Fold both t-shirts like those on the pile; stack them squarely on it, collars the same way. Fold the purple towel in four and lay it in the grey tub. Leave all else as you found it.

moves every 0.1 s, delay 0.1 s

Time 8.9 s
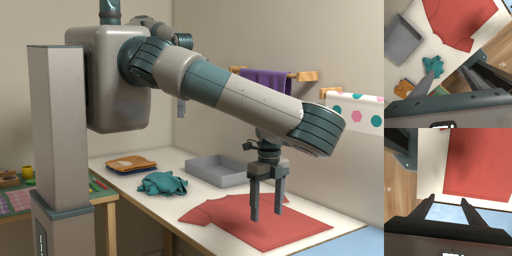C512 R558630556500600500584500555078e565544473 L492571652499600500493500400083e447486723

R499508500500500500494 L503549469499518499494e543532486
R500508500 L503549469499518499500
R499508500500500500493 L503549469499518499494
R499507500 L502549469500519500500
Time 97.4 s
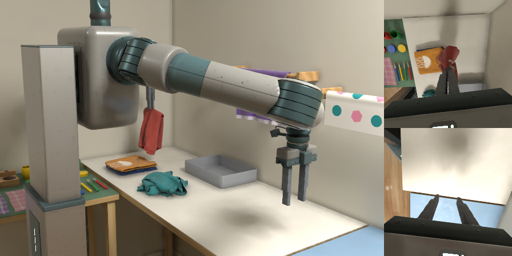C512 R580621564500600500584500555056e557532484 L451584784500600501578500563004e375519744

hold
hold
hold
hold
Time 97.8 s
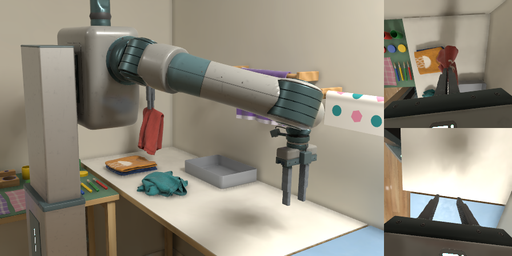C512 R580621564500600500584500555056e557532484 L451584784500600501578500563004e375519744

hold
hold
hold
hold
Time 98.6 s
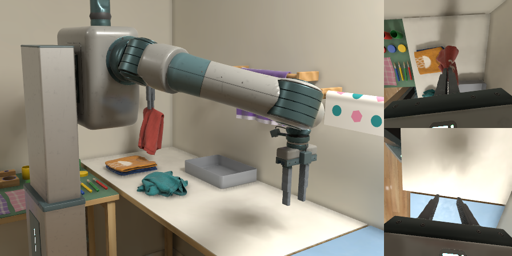C512 R580621564500600500584500555056e557532484 L451584784500600501578500563004e375519744

hold
hold
hold
hold
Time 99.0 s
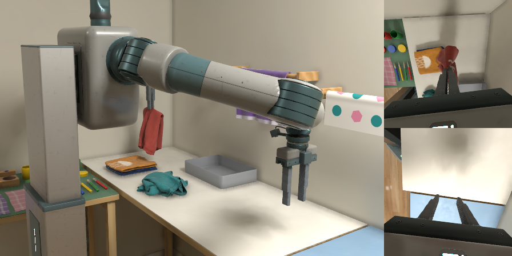C512 R580621564500600500584500555056e557532484 L451584784500600501578500563004e375519744

hold
hold
hold
hold
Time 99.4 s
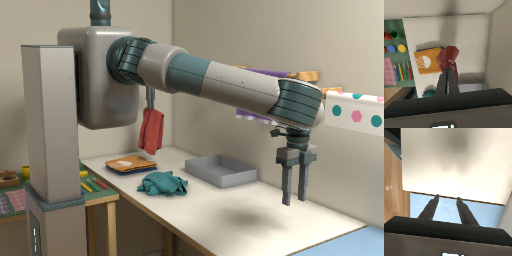C512 R580621564500600500584500555056e557532484 L451584784500600501578500563004e375519744

hold
hold
hold
hold
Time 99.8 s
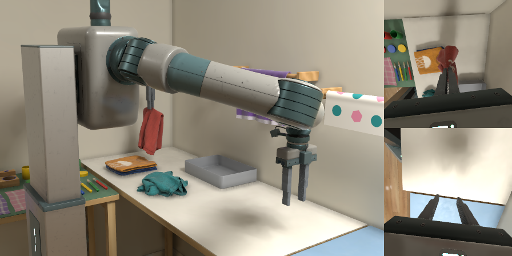C512 R580621564500600500584500555056e557532484 L451584784500600501578500563004e375519744

hold
hold
hold
hold
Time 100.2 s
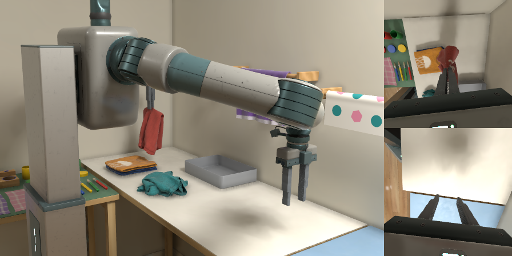C512 R580621564500600500584500555056e557532484 L451584784500600501578500563004e375519744

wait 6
L502499500500500498500
L504499501502500496500
L507501502504500494500
L508502502506500493500
L507503501507500491500
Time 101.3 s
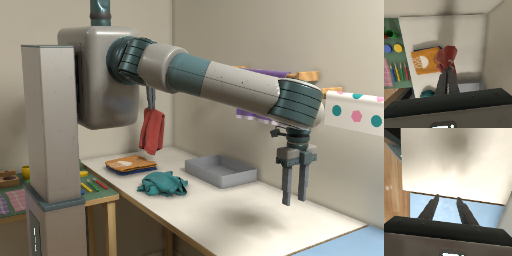C512 R580621564500600500584500555056e557532484 L452584784504600503577495563004e373519744

L505504501507500491500
L503505499507500490500
L502506498506500491500
L499507496506500491500
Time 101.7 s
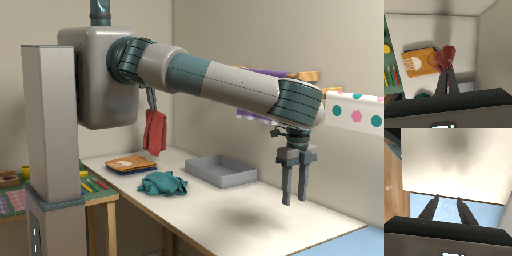C512 R580621564500600500584500555056e557532484 L454586785514598512576481562004e368519742

L497508494506500491500
L492509492507500491500
L489510490507500492500
L486510488506500492500
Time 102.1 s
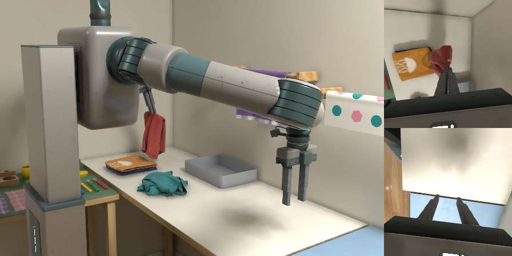C512 R580621564500600500584500555056e557532484 L453589783524595519574469560004e359517739

L485510487505500493500
L485510487505500493500
L485510487505500493500
L485510486505500493500
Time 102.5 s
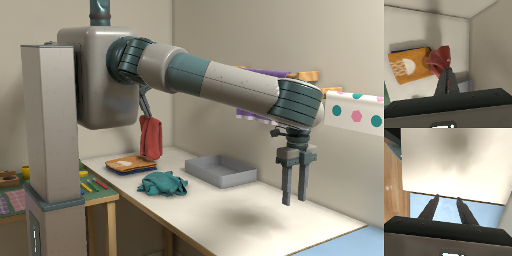C512 R580621564500600500584500555056e557532484 L448593779532591526571459558004e349514734

L484509486505500494500
L484509486504501494500
L483508486504501495500
L483508486503500495500e483495488
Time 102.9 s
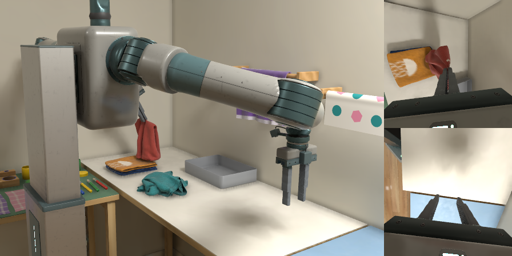C512 R580621564500600500584500555056e557532484 L443597775539587531567451555004e341510729

L483508486504500495500e483495487
L484508486504500495500
L484508486504500495500
L484509486503500495500
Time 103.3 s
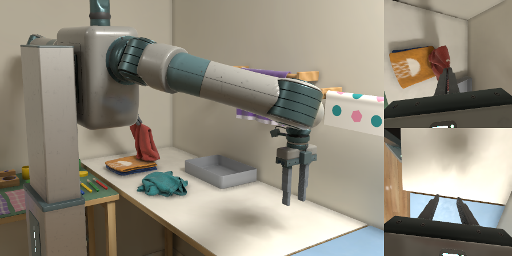C512 R580621564500600500584500555056e557532484 L437600770544583535564444552004e335508724

L484510486503500495500
L484511487503500496500
L485511486503500496500
L485512487503500497500
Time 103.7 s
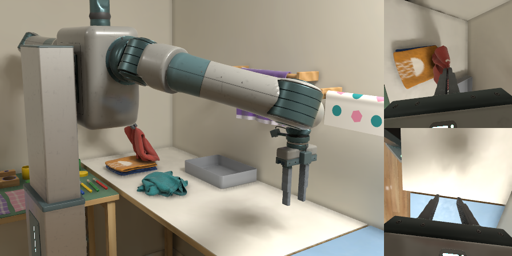C512 R580621564500600500584500555056e557532484 L432604766548579538561439550004e330506720

L485513487503500497500
L486513487503500497500
L485514488503500496500e487512488
L485514488503500496500e484517485
